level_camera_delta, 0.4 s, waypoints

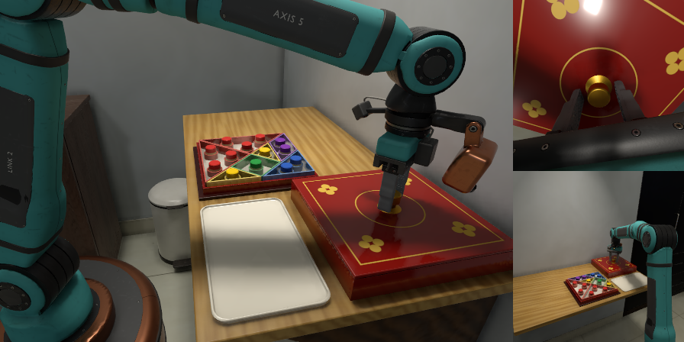R 230 298 473, 0 100 0, 64 0 77, 46. Camera 366, 0 46 89, 100 0 0

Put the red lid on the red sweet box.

R500501500500500500476
